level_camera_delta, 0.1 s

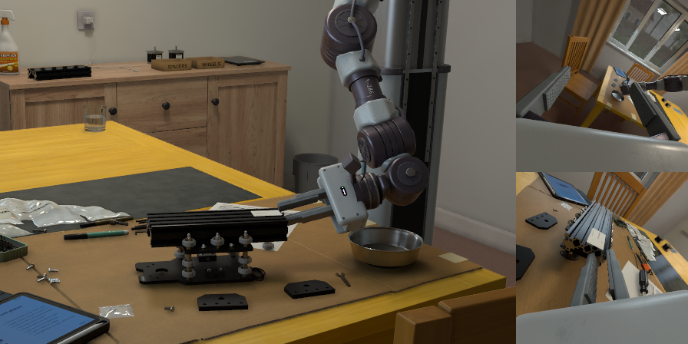R 48 434 1369, -95 23 -22, -32 -68 66, 17. L 779 162 1497, -71 7 -70, -70 -23 68, 104. Camera 521, 1 26 97, 100 -3 0

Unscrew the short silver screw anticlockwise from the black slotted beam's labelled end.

R500500501443513487500 L500500500500500500500
